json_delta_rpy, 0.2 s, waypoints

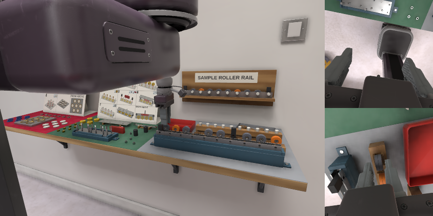R 510 -8 76, 0 0 -100, 100 0 0, 24. L 331 254 310, 0 0 -100, 0 -100 0, 94. Base. Camera -197 -317 326, 88 40 -24, 41 -91 -4

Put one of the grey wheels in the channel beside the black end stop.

{"right": {"position": {"x": 0.8, "y": -0.1, "z": -6.6}, "rotation": {"roll": 0.0, "pitch": -0.1, "yaw": 0.0}}, "left": {"position": {"x": -0.1, "y": 0.0, "z": 0.0}, "rotation": {"roll": 0.1, "pitch": -0.1, "yaw": 0.0}}, "base": {"forward": 0.0, "left": 0.1, "turn_left": 0.0}}
